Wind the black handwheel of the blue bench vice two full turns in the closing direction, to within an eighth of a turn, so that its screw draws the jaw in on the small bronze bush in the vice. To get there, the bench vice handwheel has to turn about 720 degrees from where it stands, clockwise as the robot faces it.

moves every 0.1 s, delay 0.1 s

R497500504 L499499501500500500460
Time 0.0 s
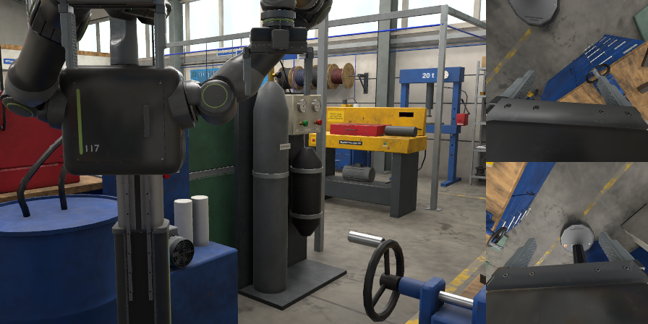C508 R455490409500600500400500494110e414462464 L516499482500600500600500505110e541440551

L496507493499497503460
L493519481497493508460
R497501503 L491529471496489512500
L490535466494487515460
L490538465492486517460
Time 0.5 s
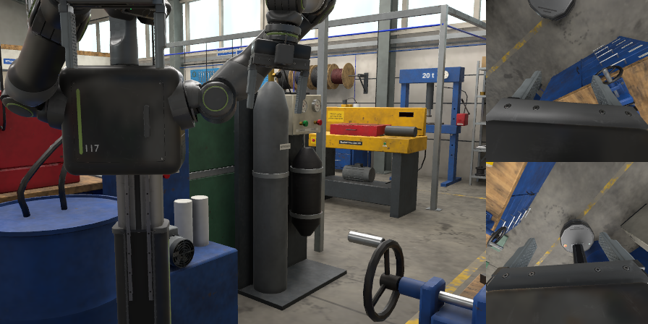C508 R455490409500600500400500494110e414462464 L513511470483598494597518519073e543441542

R497500504 L491538467491485518460
L493538469490485519460
L496538471488485521460
L498537475486485522470
L500535479485485521500
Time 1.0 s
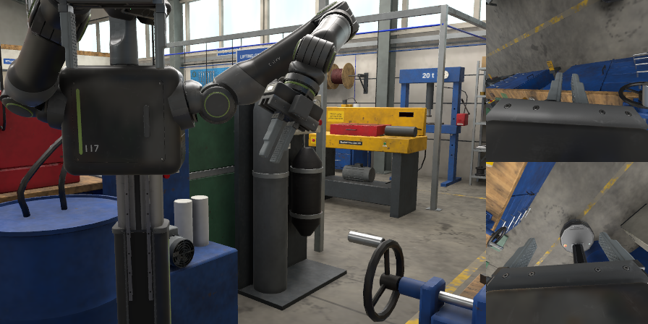C508 R455490409500600500400500495110e414462464 L510532452453582467574557536001e559463536

L501532484486486520500e523557510
L502528489486485519500e516551514
L503525492486483517500
L504522496486482517500
L506520500486481517500
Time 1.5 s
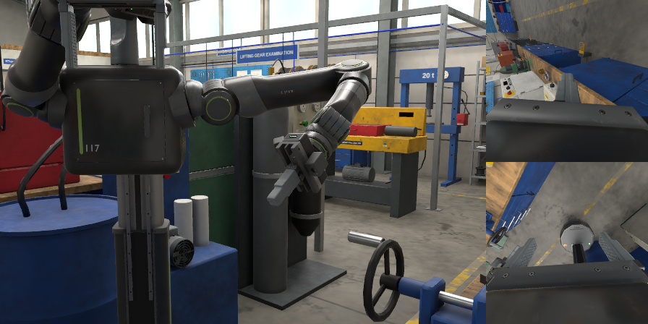C508 R455490409500600500400500495110e414462464 L512549445444549433536587534000e568496546

L509517504487480516500
L509512506490482512500
L505505505494489507500
L502502504497494503500
L504502503499495502500
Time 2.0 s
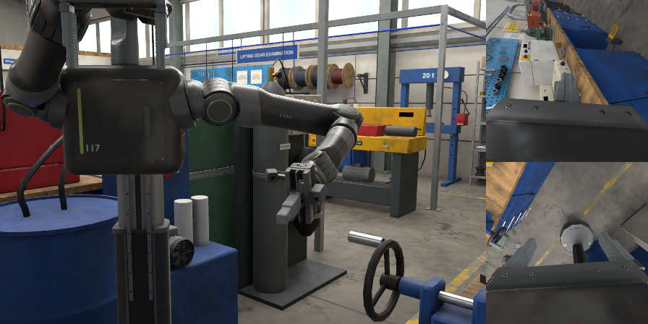C508 R455490409500600500400500495110e414462464 L516555446458527414510596525000e565518559

L504501504499495502500
L503500505497495503500
L502499505497496503500
L502499505498496503500
L503500505498496503500
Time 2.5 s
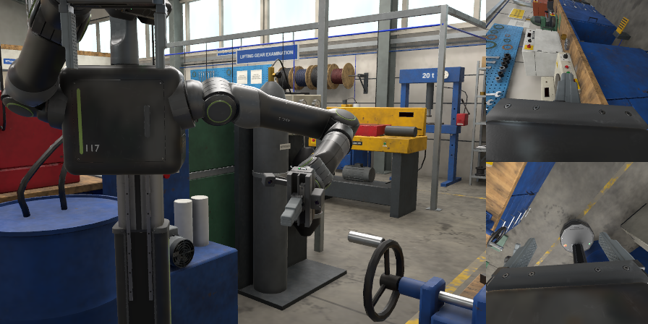C508 R455490409500600500400500495110e414462464 L518556448465522409503597522000e563521563

L503501504498496503500
L507501507496492504500
L515501516494484508500
L523500524493478511500
L528499528492475511500
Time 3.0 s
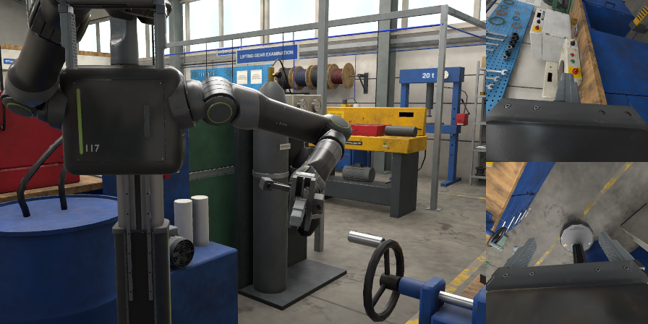C508 R455490409500600500400500495110e414462464 L526557454485511402486598513000e558526573

L531498529492475511500
L533498530493475511500
L535500528493475511500
L536502525492476512500
L536506521491476512500
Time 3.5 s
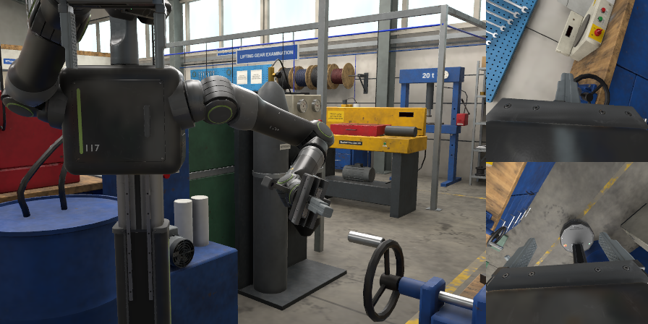C508 R455490409500600500400500495110e414462464 L545557470531499405465593487000e549532587

L536512515491476512500
L535518506491477514500
L532524494491478515500
L527525486492480514500
L520519484494486511500
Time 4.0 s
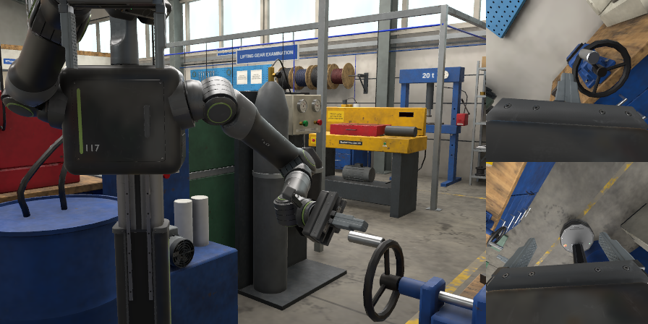C508 R455490409500600500400500495110e414462464 L564568470569498427454577455000e535556581

L513510488496492507500
L505503495498496503500
hold
hold
hold
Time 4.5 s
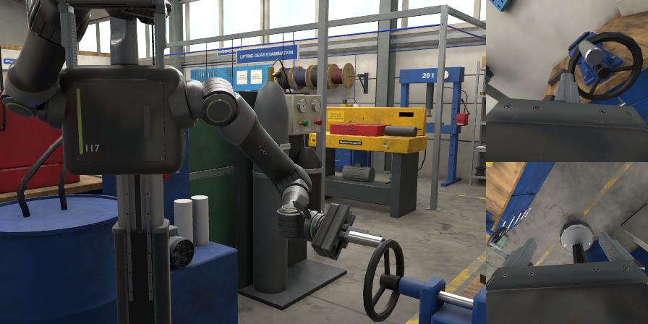C508 R455490409500600500400500495110e414462464 L567571466574500433453572448000e534562576

hold
hold
L499498501
hold
L499498502
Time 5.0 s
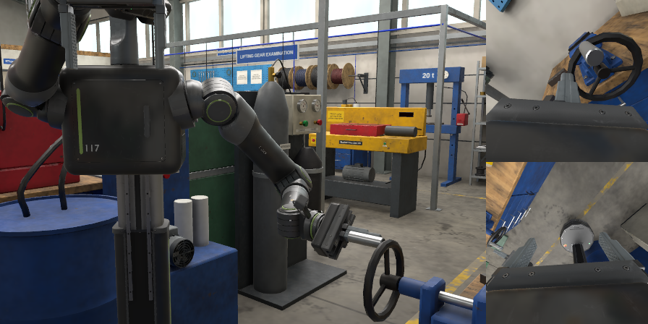C508 R455490409500600500400500495110e414462464 L567571466574500433453572449000e534562576

hold
hold
L493491488499500501500
L486484474499499502500
L475488465498499502500
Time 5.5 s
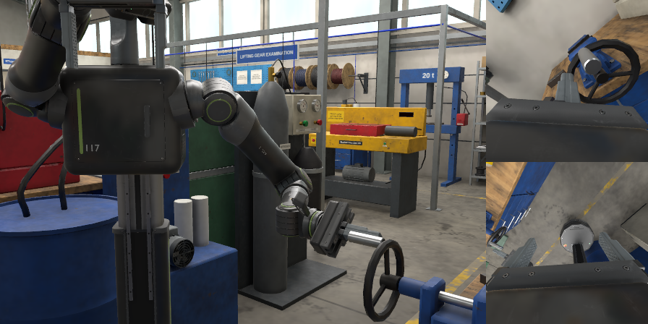C508 R455490409500600500400500495110e414462464 L564567461574500433453571448000e533565570

L466497462497500502500
L463509461497501502500
L466521463496501502500
Re502495504 L473538472497500503500
L481548482497501503500
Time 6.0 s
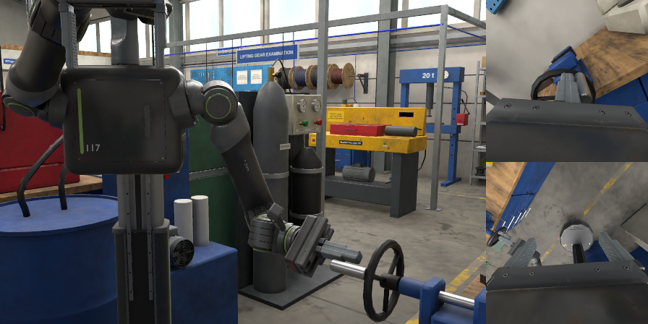C508 R454490409500600500400500495110e414461464 L548576442575500433450566444000e507585551

R500500504e501505500 L496556499497500503500
Re500507498 L510556513497500503500
R501500505 L521550526498500503500
L529539535498500503500
L534524541497500503500
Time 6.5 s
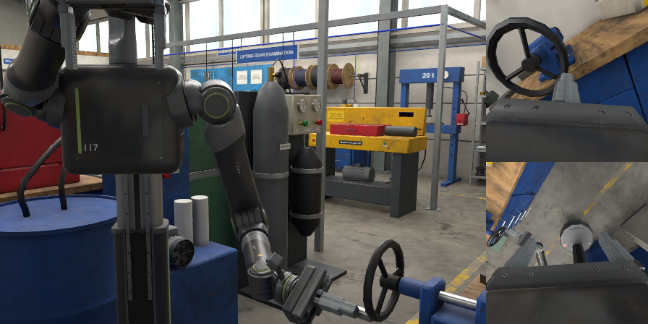C508 R455490409500600500400500494110e414462464 L554601448575499433447560440000e505584556

L536511543497500504500
R498501501e499503499 L536496543498500504500
L535482542498499504500
L527460532496499503500
L517449522497500503500
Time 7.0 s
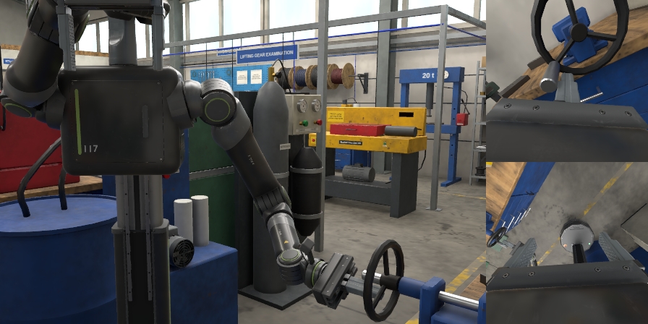C508 R455491409500600500400500494110e414462464 L572594467575501434444554437000e523571574

L499441503497501502500
L486444490497500502500
R492502501e501495505 L475452476497500502500
L468461467496500502500
R496500504 L464476463496500502500
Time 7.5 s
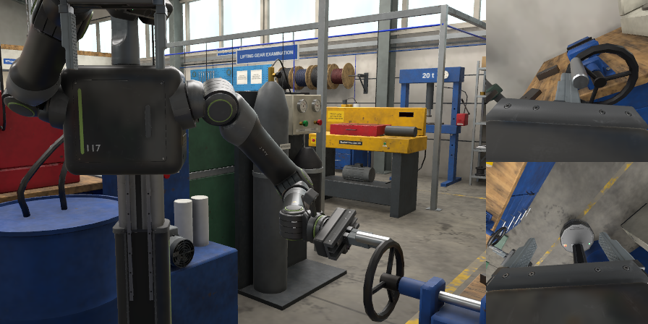C508 R455490409500600500400500495110e414460465 L565569461575502434441548435000e532566570

R497500505 L463489461496501502500
L463505462495501502500
L467525466496500503500
R496503503 L474541474497501503500
R497502502 L483551484498501503500
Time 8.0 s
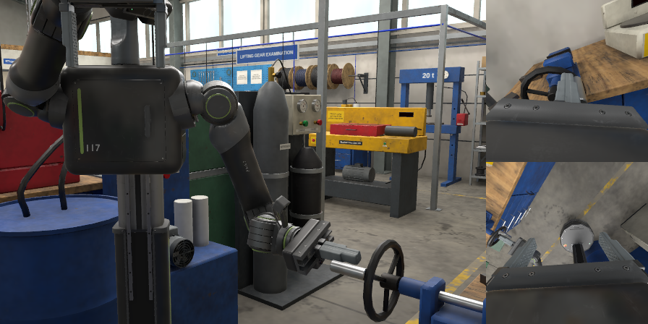C508 R454490409500600500400500495110e414461465 L548576442575499433439541432000e506585551

L498558500498500503500
L511556514497500503500
R500500504 L522549526497500504500
L528539534498500504500
L533526540498500504500
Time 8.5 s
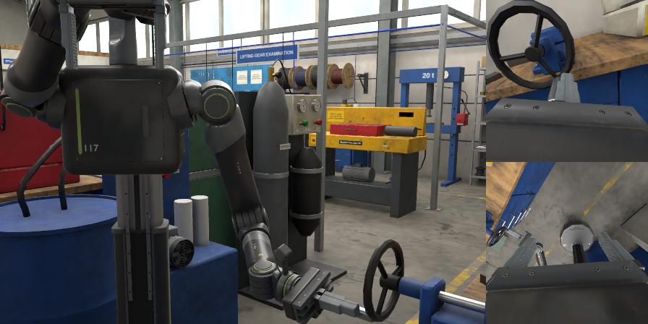C508 R455490410500600500400500494110e414462464 L554600448574499433437534430000e505584556

L536516543498500504500
R500501501 L537502543498499504500
L533479539
L524467532504500496500
R495497505 L512461518511501490500
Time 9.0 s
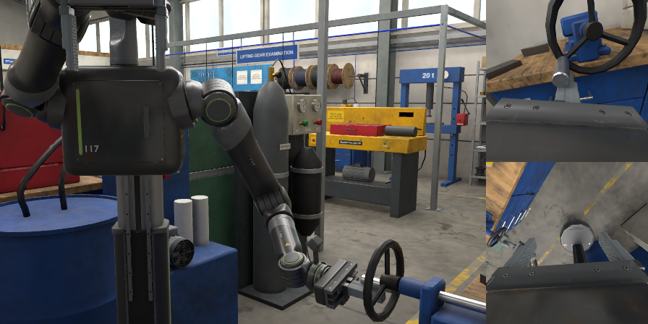C508 R456490409500600500400500494110e414462464 L572596468574501433437533430000e522571574

R492499503 L503462508514500487500
L499465502514500487500
L495467498513500487500
L493468495513500486500
L491470492513501486500
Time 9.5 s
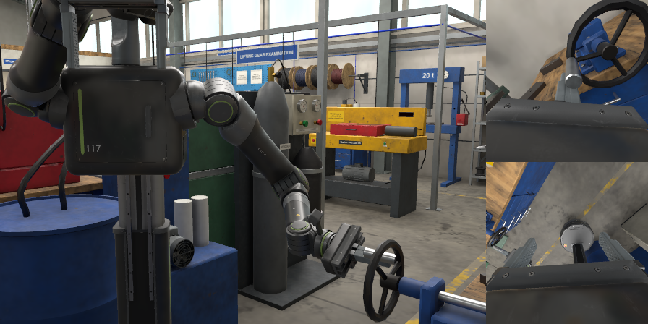C508 R456490409500600500400500494110e413462464 L573581470575501434449565443000e532562578

L489472491513501487500
Re503495506 L487474488513501487500
L485475487513501487500
L485477486512501487500
L485479486511501488500
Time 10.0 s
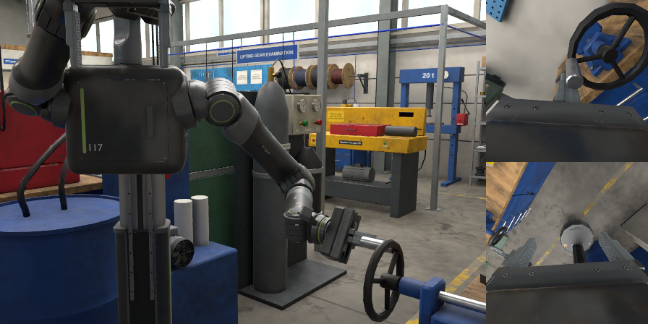C508 R456490409499600500400499494110e414460465 L571573468575501434468588465000e535561576

L485482486506502493500
L486484487
hold
hold
L489489491
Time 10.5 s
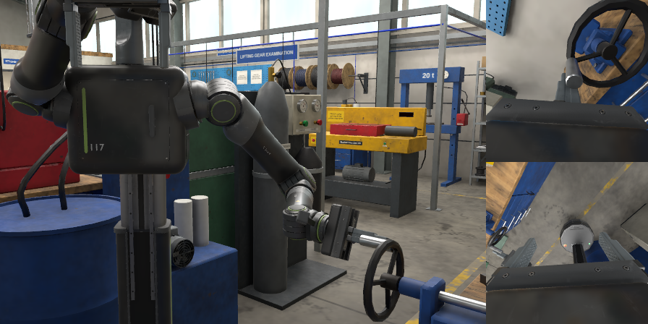C508 R456490409499600500400499495110e413461464 L571572467575501434474592472000e535561575

L492493496
R492502503 L492500505
R494502504 L488506515
R497501507e504505501 L476506527
Re503505501 L468503535499499501540
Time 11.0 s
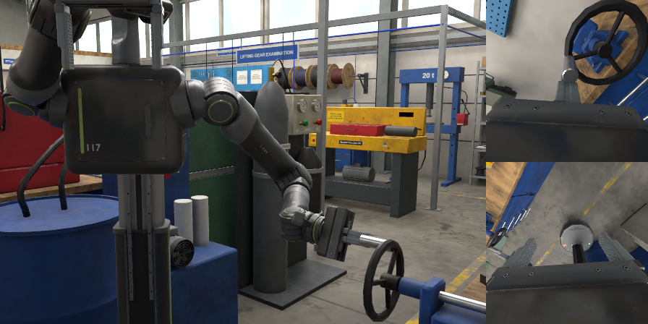C508 R454490408500600500400500495110e413461464 L565574472574500433474592471000e531560581

L467502538500499500540
L469502535500500500540
L474501528500500500540
L478501520500500500540
R496500501 L486500509500500500540
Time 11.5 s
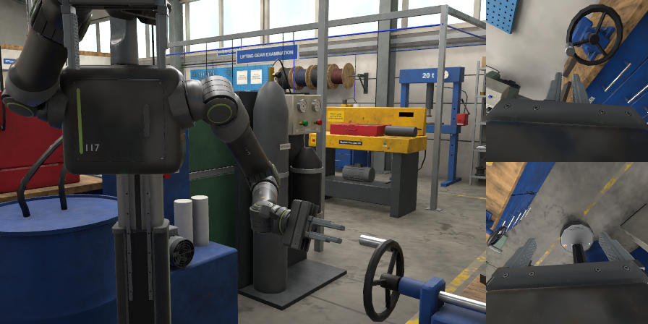C508 R455490409500600500400500494110e414462464 L550574489575500434474592471032e509562598

R496500502 L494499502500500500540
R497500502 L498500500500501500540
L499500501500501500540
L500500502500500500535
R497499503 L499499501
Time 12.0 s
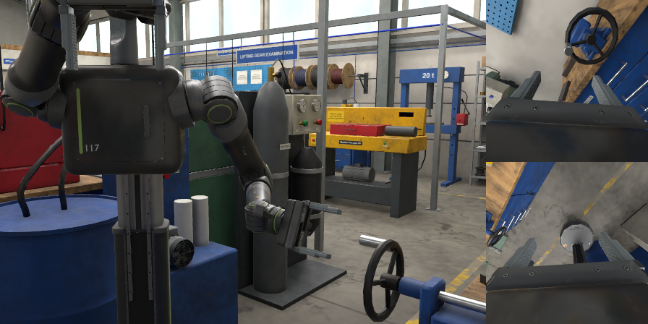C508 R455490409500600500400500494110e414462464 L549575489574500433473592471104e507562599

hold
hold
hold
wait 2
L499499502
L499500502
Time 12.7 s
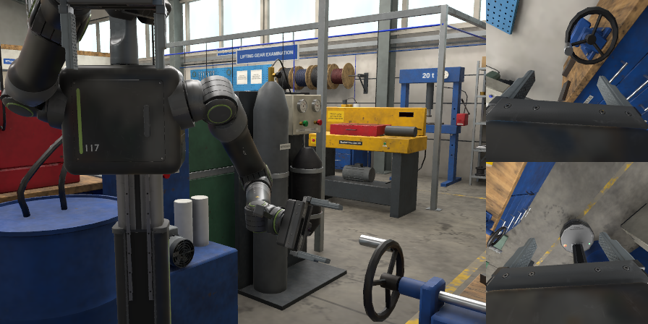C508 R455490409500600500400500494110e414462464 L549575489574500433473592471110e507562599

hold
hold
hold
hold
hold
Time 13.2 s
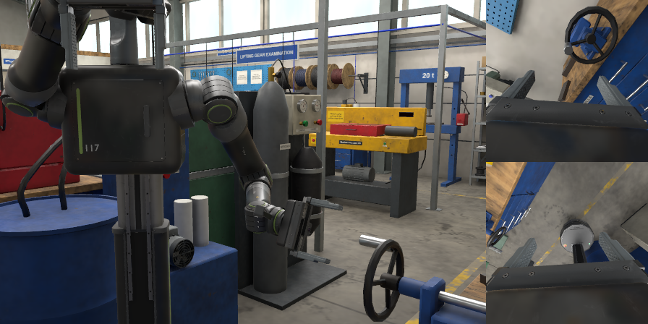C508 R455490409500600500400500495110e414462464 L549575489574500433473592471110e507562599

hold
hold
hold
hold
hold
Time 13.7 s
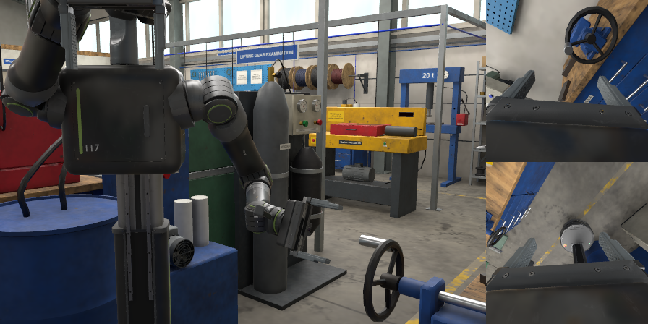C508 R455490409500600500400500495110e414462464 L549575489574500433473592471110e507562599

done
